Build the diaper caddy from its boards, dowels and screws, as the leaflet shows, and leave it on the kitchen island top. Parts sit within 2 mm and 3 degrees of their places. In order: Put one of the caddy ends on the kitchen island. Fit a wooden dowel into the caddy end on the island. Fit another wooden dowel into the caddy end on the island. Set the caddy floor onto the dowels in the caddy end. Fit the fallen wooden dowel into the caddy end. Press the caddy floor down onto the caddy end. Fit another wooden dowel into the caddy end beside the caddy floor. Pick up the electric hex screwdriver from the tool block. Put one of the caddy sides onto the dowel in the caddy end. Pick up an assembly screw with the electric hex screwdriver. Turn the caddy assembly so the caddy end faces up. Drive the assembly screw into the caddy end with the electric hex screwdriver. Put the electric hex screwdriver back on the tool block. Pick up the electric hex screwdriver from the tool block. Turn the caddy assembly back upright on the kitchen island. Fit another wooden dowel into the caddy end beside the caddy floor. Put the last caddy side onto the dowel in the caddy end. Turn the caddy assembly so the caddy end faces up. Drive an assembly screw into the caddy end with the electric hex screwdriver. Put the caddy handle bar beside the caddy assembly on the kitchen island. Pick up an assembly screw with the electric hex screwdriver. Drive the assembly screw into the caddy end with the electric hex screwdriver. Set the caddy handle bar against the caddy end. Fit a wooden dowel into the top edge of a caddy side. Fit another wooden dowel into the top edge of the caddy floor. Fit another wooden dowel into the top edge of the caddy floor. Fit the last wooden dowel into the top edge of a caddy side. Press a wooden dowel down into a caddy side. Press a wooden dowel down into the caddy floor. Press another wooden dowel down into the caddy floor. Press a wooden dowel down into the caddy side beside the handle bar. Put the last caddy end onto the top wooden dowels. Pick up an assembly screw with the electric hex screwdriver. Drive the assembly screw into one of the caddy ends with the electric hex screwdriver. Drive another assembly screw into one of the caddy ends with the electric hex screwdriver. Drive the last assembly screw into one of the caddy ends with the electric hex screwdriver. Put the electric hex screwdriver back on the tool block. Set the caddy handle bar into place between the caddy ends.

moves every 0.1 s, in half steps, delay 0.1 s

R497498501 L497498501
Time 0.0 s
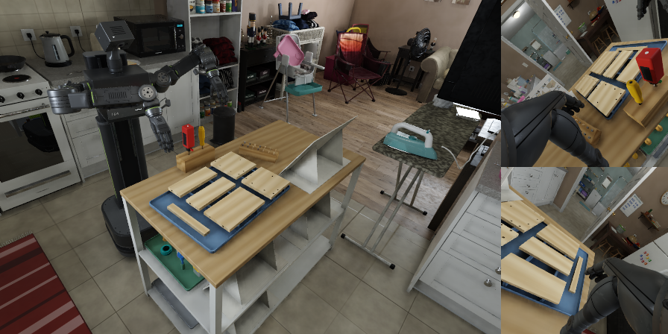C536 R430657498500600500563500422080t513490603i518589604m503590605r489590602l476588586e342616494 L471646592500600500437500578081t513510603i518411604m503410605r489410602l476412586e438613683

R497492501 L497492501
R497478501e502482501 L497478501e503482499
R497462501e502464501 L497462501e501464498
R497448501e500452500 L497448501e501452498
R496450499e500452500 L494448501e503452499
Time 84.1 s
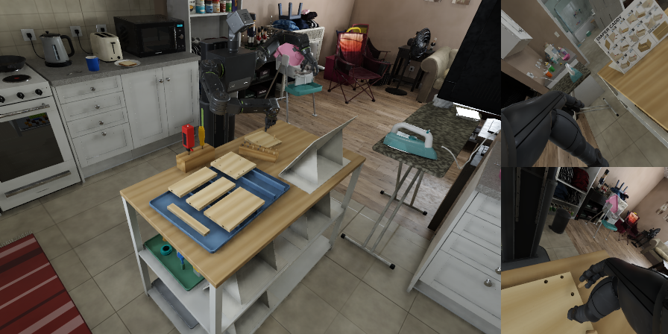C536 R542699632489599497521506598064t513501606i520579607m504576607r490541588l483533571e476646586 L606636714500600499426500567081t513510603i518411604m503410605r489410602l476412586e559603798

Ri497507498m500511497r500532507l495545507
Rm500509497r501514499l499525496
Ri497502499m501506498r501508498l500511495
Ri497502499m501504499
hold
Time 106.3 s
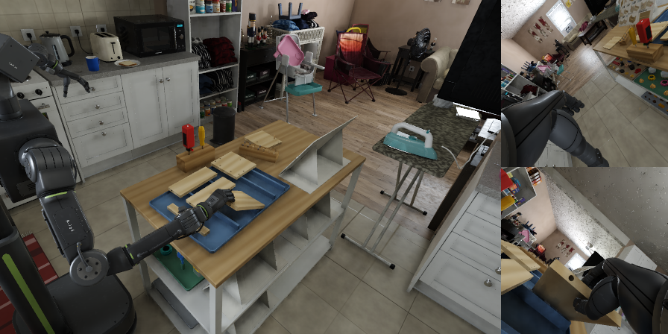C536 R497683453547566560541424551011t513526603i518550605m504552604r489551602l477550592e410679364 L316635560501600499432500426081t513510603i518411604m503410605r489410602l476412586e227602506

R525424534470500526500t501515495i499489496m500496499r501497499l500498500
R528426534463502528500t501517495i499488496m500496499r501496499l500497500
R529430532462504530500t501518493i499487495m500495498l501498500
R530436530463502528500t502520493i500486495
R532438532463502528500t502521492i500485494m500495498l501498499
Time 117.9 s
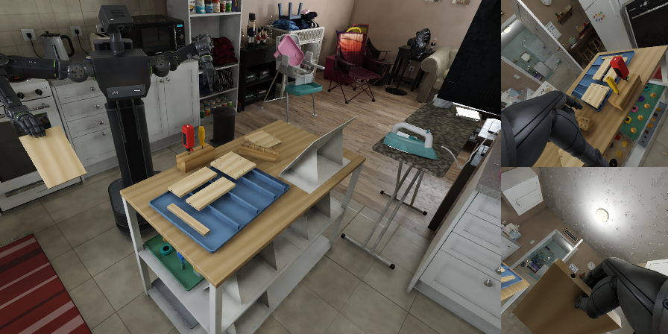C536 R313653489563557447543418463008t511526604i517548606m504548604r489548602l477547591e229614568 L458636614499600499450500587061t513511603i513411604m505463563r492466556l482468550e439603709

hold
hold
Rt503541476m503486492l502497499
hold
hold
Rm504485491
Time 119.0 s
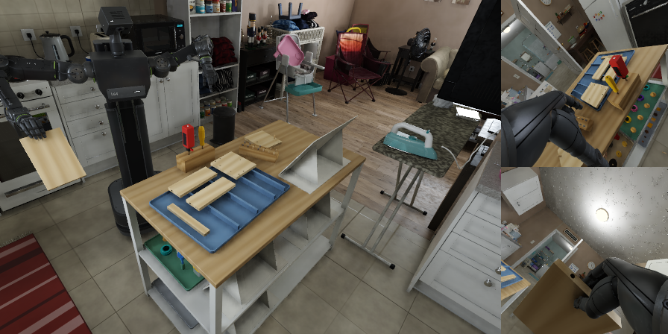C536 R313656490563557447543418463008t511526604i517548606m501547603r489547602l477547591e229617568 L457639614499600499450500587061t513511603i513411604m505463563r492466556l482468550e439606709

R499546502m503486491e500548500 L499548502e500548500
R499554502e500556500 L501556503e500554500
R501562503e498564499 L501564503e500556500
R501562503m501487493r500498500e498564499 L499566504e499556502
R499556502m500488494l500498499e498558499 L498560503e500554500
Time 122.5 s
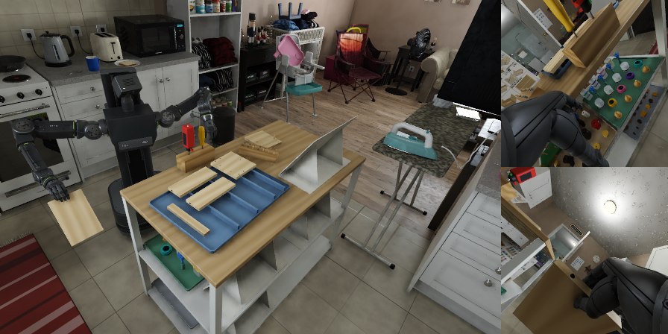C536 R313735490563557447543418463008t512526604i517547606m503547604r489547602l477547591e229696568 L457718614499600499450500587061t513511603i513411604m505463563r492466556l482468550e439685709

hold
L499500502
hold
hold
R499500502 L499502502
R499504502 L499506502
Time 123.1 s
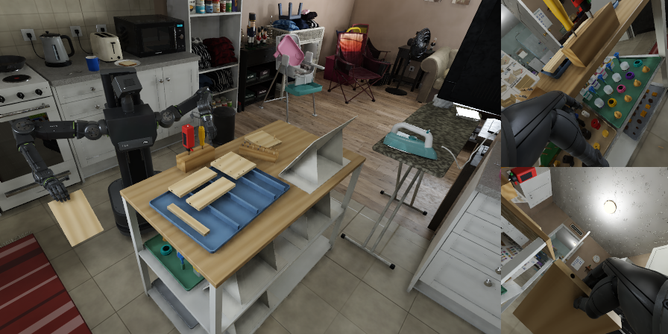C536 R313735490563557447543418463008t512526604i517547606m503547604r489547602l477547591e229696568 L457718614499600499450500587061t513511603i513411604m505463563r492466556l482468550e439685709

R499512502e499518502 L499514502e500516500
R499522502t506541475i498472483m501487492l501498500e499528502 L501524503e500526500
R499532502e499538502 L501534503e501538498
R499538502e499544502 L501542503e501544498
R499548502m497490494e500552500 L499550502e500550500
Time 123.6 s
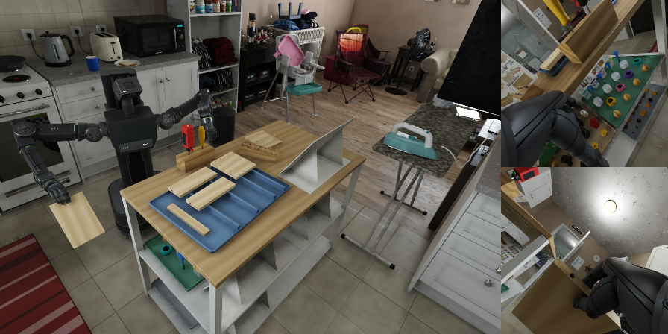C536 R313740490563557447543418463008t513526604i518547606m508547604r489547602l477547591e229702568 L457723614499600499450500587061t513511603i513411604m505463563r492466556l482468550e439691709

R499556502e500558500 L499558502e500556500
R501564503e499564497 L499566502e500558500
R501562503t505542475m500488493l501497499e499564497 L501564503e500556500
R501556503e498558499 L499558502e500554500
R499552502e500554500 L499552502e500552500
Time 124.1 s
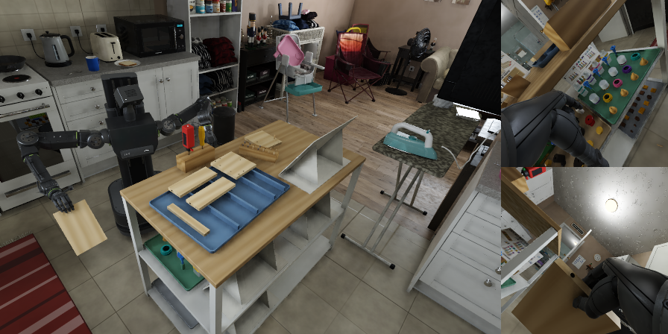C536 R313754490563557447543418463008t513526604i518547606m505547604r489546602l478546591e229714568 L457736614499600499450500587061t513511603i513411604m505463563r492466556l482468550e439702709

R499550502e500554500 L499552502e500554500
R499554502e500556500 L501556503e500556500
R499552502e500556500 L501554503e500556500
R499552502e500556500 L499554502e500556500
R499552502e500556500 L499554502e501556498
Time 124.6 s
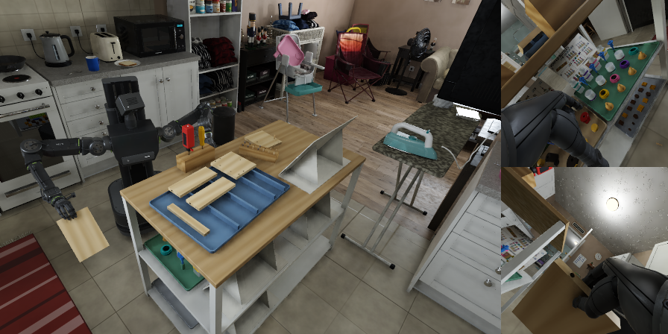C536 R313765490563557447543418463008t514526604i518547606m506547604r489546602l478546591e229726568 L457748614499600499450501587061t513511603i513411604m505463563r492466556l482468550e438714709

R499554502e500558500 L499558502e501556498
R500552500e500556500 L499554502e501556498
R500552500e500556500 L499556502e500556500
R501554503e500558500 L502556501e500556500
R501556503e500558500 L502558501e500556500
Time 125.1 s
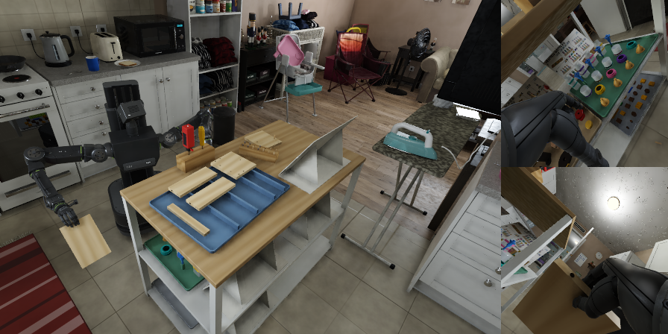C536 R313778490563557447543418463008t514526604i518547606m506547604r489546602l478546591e229738567 L457760614499600499450500587061t513511603i513411604m505463563r492466556l482468550e438726709

R501552503e499556502 L502554501e501556498
R499552502e500556500 L499554502e500556500
R499550502e499556502 L499554502e500556500
R499552502e500556500 L499554502e500558500
R500556500e500558500 L499556502e500558500
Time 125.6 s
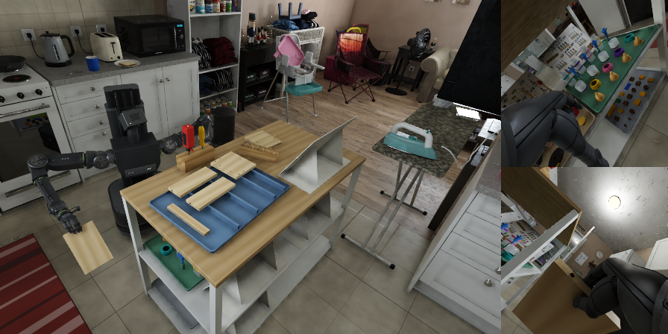C536 R313789490563557447543418463008t514526604i518547606m506547604r489546602l478546591e229750568 L457772614499600499450500587061t513511603i513411604m505463563r492466556l482468550e438738709

R500554500e500558500 L499556502e501558498
R500554500e500558500 L499556502e500558500
R499552502e499558502 L499556502e501558498
R499554502e500558500 L500556500e500558500
R499554502e500558500 L502556501e501558498
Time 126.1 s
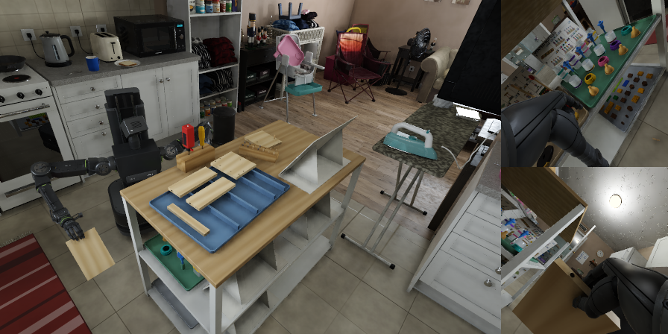C536 R313802490563557447543418463008t514526604i518547606m506547604r489546602l478546591e229763568 L457785614499600499450500587061t513511603i513411604m505463563r492466556l482468550e439751709

R499554502r501496498l502498499e500558500 L502556501e500558500
R499554502e500558500 L499556502e500558500
R502550501e499554502 L499552502e500558500
R502544501e501550503 L499544502e501556498
R500534500l500499500e499540502 L501536503e501546498
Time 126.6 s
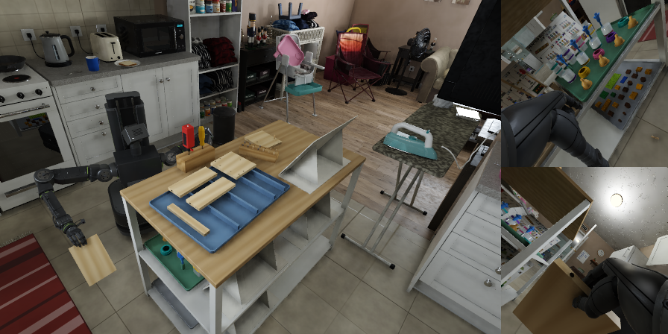C536 R313813490563557447543418463008t514526604i518547606m506547604r490546601l479546591e229774568 L457796614499600499450501587061t513511603i513411604m505463563r492466556l482468550e439763709

R499522502e499530502 L500526500e501532498
R499512502 L500516500e501516498
Le501508498
hold
hold
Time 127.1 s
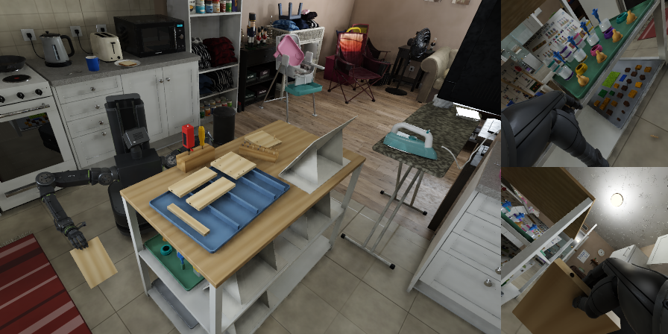C536 R313817490563557447543418463008t514526604i518547606m506547604r490546602l478546591e229778568 L457800614499600499450500587061t513511603i513411604m505463563r492466556l482468550e439767709

L497526498499506504500t500498500i500501500
L493554493500512507500t500493501i500507501
L489590485499520512500t500490499i499511496
L485612480497526515500t500488494i500515489
L483628479497528518500t500486487i500513487
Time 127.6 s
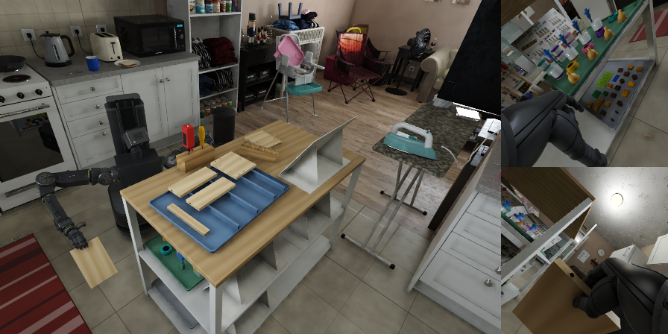C536 R313817490563557447543418463008t514526604i518547606m506547604r490546602l478546591e229778568 L456812612493600499459498591044t513500603i513424601m505463563r492466556l482468550e441771708

L482634477497530518500t500489488i501510491
L482636477497530518500t500490491i501510496
L482636477499530519500t500491497i501510499
L482636477499530519500t501489499i501511500
L482634477497530518500t501489500i500505500
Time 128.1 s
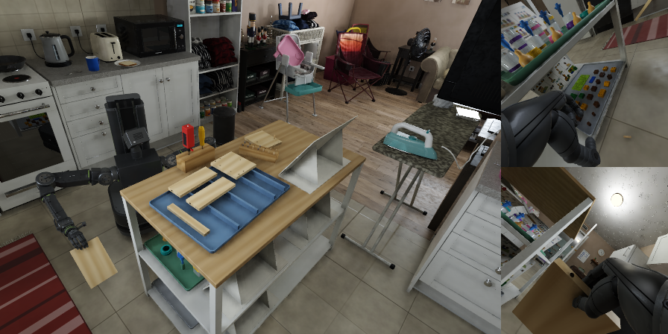C536 R313817490563557447543418463008t514526604i518547606m506547604r490546602l478546591e229778568 L451841607479598501481494598019t513484591i514441592m505463563r492466556l482468550e449781701

L482634477497530518500i500505500
L482634477497530518500t500499498i501506497m500500499r500500499l501499499
L482636477497530518500t499506500i500502500m499500500l501500500
L481636475497530518500t500502500m499500500
Ri497473484m498487493l501498499 L481636475497530518500t501498501m500500501
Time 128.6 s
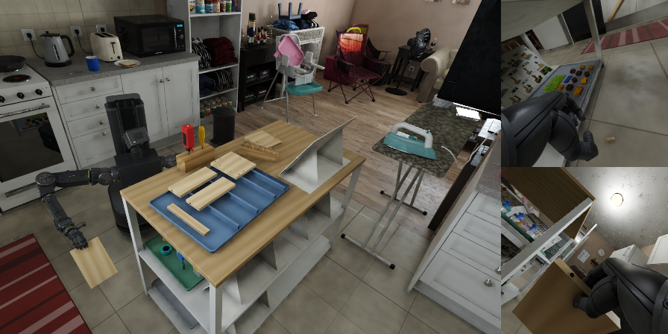C536 R313817490563557447543418463008t514526604i518547606m506547604r490546602l478546591e229778568 L447871602466594506505495600014t513481590i515446591m505463562r492466555l482467550e455801690

L481634475497530518500t501496500
L481634475497530518500t501495498i501506497m501500499
L483632476499530516500t500499500i500500499m500500499
Rt503542475m497486491 L482618480498526513500i500499500m500500499
L485596483498522510500m500500501e476576432
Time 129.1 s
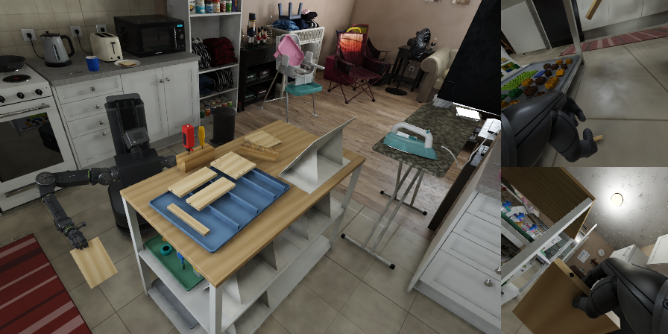C536 R313817490563557447543418463008t514526604i519547606m506547604r490546601l479546591e229778568 L443899597455588514527498596009t515476590i515447591m505463562r492466555l482468550e453826674

Rm498487492 L489570488498516506500
Rm501490495 L492548490499510504500
L497526493
hold
hold
